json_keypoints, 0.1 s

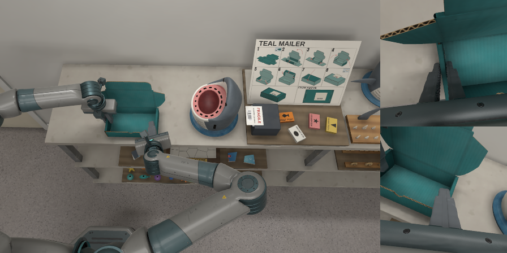R 606 -285 86, 81 16 -56, 25 -96 9, 0. L 650 -88 37, 7 0 -100, 0 -100 0, 13. Base. Camera 70 -450 1230, 42 0 -91, 2 -100 0
{"right": {"points": [508.4, -304.6, 153.3, 603.2, -275.8, 84.9, 608.2, -295.0, 86.8]}, "left": {"points": [641.1, -88.6, 157.1, 649.8, -105.0, 37.4, 649.9, -71.8, 37.5]}, "base": [0.0, 0.0, 0.000]}

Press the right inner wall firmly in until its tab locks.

{"right": {"points": [509.5, -313.3, 140.1, 604.1, -285.1, 71.1, 609.2, -304.3, 73.2]}, "left": {"points": [641.9, -88.5, 156.9, 650.4, -104.9, 37.1, 650.5, -71.8, 37.2]}}
